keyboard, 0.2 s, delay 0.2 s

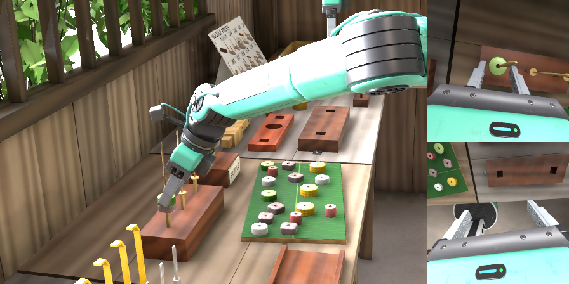R 298 299 1685, 0 100 0, 17 0 99, 110. L -112 486 1130, -48 87 14, 29 0 96, 46. Camera 608, -2 32 95, 100 6 0

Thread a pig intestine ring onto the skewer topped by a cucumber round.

L> d43 f3 w8
